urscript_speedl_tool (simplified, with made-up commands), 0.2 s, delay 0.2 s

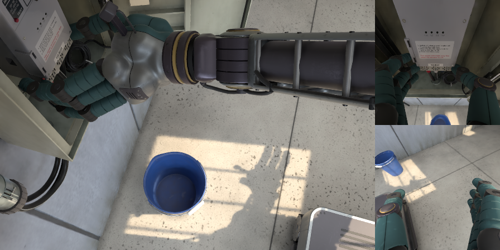R 948 1321 470, -65 58 49, 67 13 73, 202, tips 0 -119 232, 37 116 235, 0 116 235, -37 116 235. L -226 580 380, -90 37 25, 27 0 96, 97, tips 0 58 232, 37 -88 235, 0 -68 236, -37 -77 235. Camera 1822, 1 92 38, 100 -1 0

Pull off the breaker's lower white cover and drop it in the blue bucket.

right: speedl(in_tool([-0.003, -0.001, 0.001, 0.00, 0.00, 0.00]), a=5)
right: rq_move(0)
right: set_thumb([0.000, 0.000, 0.000])
right: set_index([0.000, 0.000, 0.000])
right: set_middle([0.000, 0.000, 0.000])
right: set_ring([0.000, 0.000, 0.000])
left: speedl(in_tool([-0.007, 0.031, -0.013, 0.00, 0.00, 0.00]), a=5)
left: rq_move(150)
left: set_thumb([0.000, 0.000, 0.000])
left: set_index([0.000, 0.000, 0.000])
left: set_middle([0.000, 0.000, 0.000])
left: set_ring([0.000, 0.000, 0.000])
